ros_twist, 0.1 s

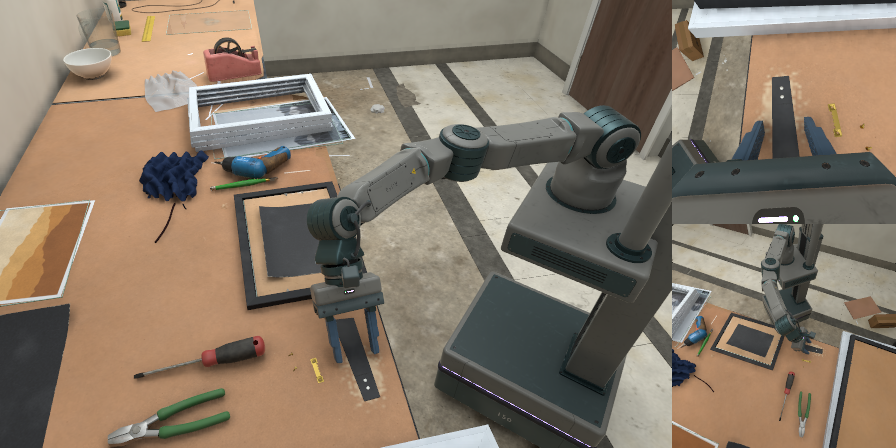R 260 731 16, -46 37 -81, 64 77 0, 53. Camera 25 1135 703, 43 -62 -66, -82 -57 0

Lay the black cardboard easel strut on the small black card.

twist: {linear: {x: 0.000, y: 0.000, z: 0.000}, angular: {x: 0.00, y: 0.00, z: 0.00}}
gripper: {position: 0.053}
